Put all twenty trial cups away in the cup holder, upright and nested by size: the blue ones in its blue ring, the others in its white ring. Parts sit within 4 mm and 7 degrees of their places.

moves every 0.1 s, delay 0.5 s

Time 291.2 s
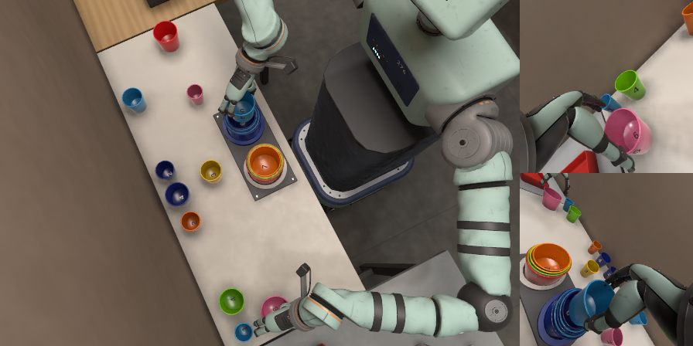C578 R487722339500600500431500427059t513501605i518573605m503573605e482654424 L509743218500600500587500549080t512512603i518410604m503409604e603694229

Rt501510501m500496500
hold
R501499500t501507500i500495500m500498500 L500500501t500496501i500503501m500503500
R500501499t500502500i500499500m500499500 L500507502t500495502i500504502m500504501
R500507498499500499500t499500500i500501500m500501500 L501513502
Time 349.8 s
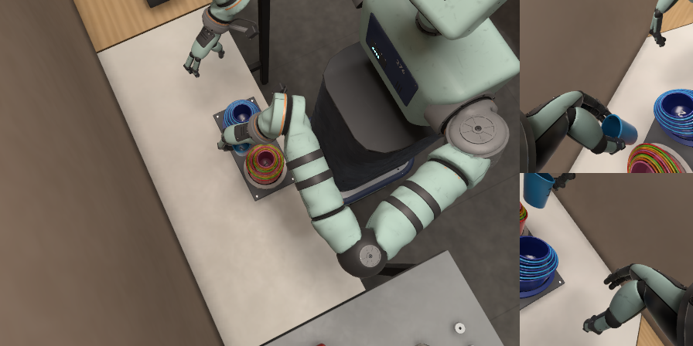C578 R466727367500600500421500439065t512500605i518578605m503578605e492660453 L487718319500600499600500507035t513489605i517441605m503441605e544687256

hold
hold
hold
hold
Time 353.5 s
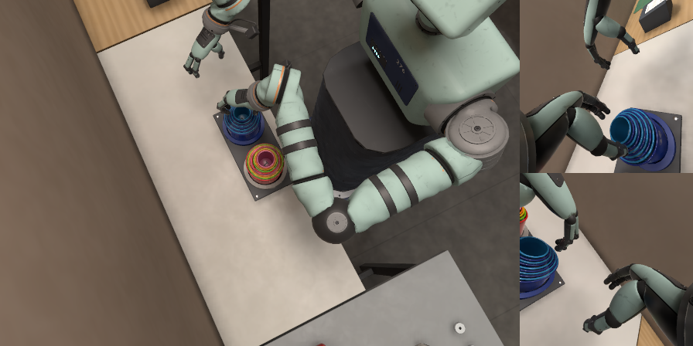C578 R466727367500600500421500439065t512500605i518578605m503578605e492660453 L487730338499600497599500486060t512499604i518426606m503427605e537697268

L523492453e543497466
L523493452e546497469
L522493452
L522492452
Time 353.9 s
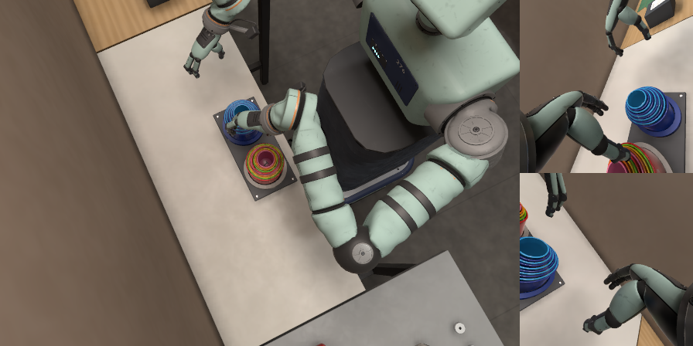C578 R466727367500600500421500438065t512500605i518578605m503578605e492660453 L495725321499600497599501486069t513502604i518420606m503420605e547694254

L523492452
L523493453
L521493455
L518493462
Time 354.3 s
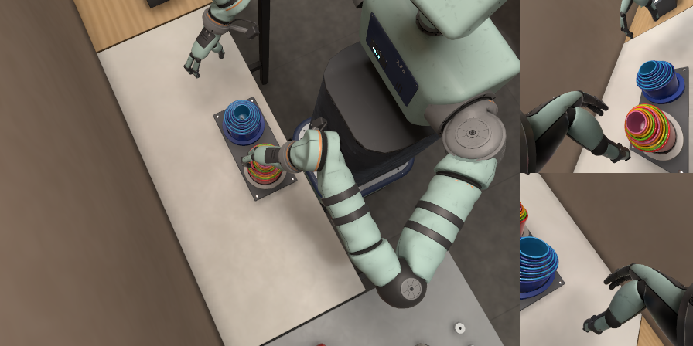C578 R466727367500600500421500439065t512500605i518578605m503578605e492660453 L505722298499600497599501486069t513501604i518420606m503420605e571693236

L514495471
L507497485
L502498496
hold
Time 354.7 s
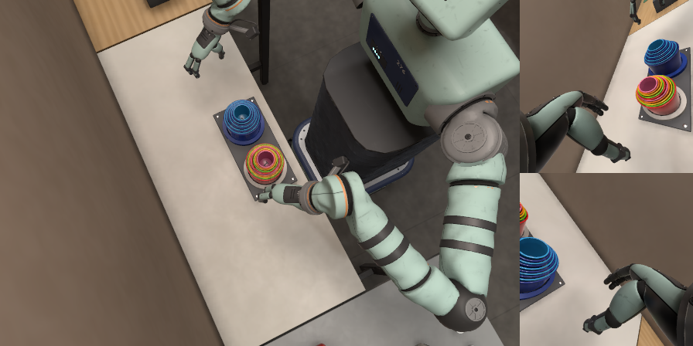C578 R466727367500600500421500438065t512500605i518578605m503578605e492660453 L513719279499600497599501486069t513501604i518420606m503420605e589689230

hold
hold
hold
hold
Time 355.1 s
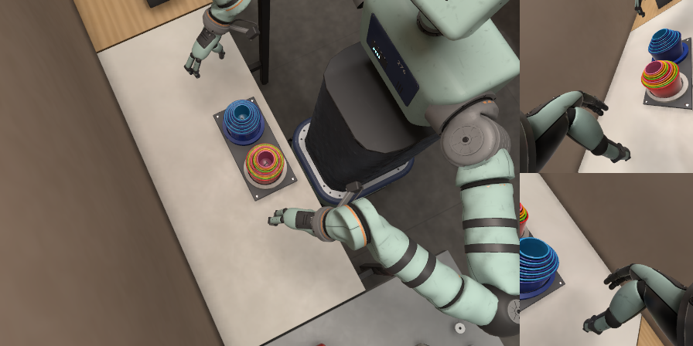C578 R466727367500600500421500439065t512500605i518578605m503578605e492660453 L518718269499600497599500486069t513501604i518420606m503420605e604684229

L501499501
hold
hold
hold
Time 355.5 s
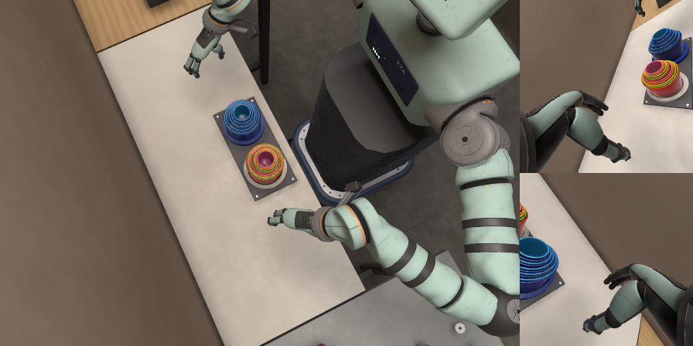C578 R466727367500600500421500439065t512500605i518578605m503578605e492660453 L518718269499600497599500486069t513501604i518420606m503420605e604684229

hold
hold
hold
hold
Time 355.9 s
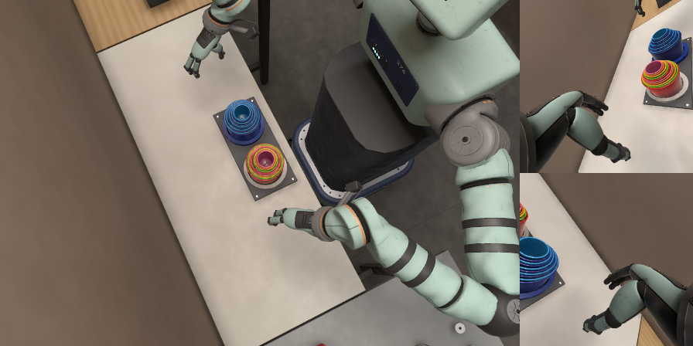C578 R466727367500600500421500439065t512500605i518578605m503578605e492660453 L518718269499600497599500486069t513501604i518420606m503420605e604684229

done
